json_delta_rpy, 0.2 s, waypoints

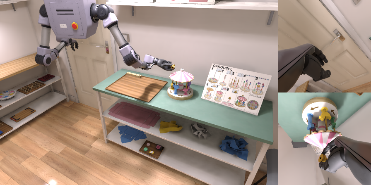R 209 -679 261, -49 -82 31, 44 -53 -73, 11, tips 15 29 124, 22 65 125, 5 45 63, -12 43 56, -28 40 51. L 382 304 305, 36 12 -93, -93 13 -35, 25, tips 15 -27 124, 22 -67 125, 5 -67 125, -11 -40 66, -27 -37 59. Base. Camera -1220 -796 885, 82 23 -52, 25 -97 -4

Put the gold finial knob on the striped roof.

{"right": {"position": {"x": -4.3, "y": -16.6, "z": 11.7}, "rotation": {"roll": -7.7, "pitch": -11.6, "yaw": 4.4}, "grip": 0.00, "thumb": {"thumb_x": 1.1, "thumb_y": 9.1, "thumb_z": -2.2}, "index": {"index_x": -1.0, "index_y": -10.9, "index_z": -3.1}, "middle": {"middle_x": 0.0, "middle_y": -0.1, "middle_z": 0.5}, "ring": {"ring_x": 0.1, "ring_y": 0.0, "ring_z": -0.1}, "little": {"little_x": 0.4, "little_y": -0.7, "little_z": 0.5}}, "left": {"position": {"x": -0.1, "y": -0.2, "z": -0.1}, "thumb": {"thumb_x": -0.1, "thumb_y": 0.6, "thumb_z": 0.0}, "index": {"index_x": -0.5, "index_y": -0.1, "index_z": 0.0}, "middle": {"middle_x": 0.0, "middle_y": -0.5, "middle_z": 0.0}, "ring": {"ring_x": -0.1, "ring_y": 0.0, "ring_z": 0.1}, "little": {"little_x": -0.3, "little_y": 0.1, "little_z": 0.1}}}
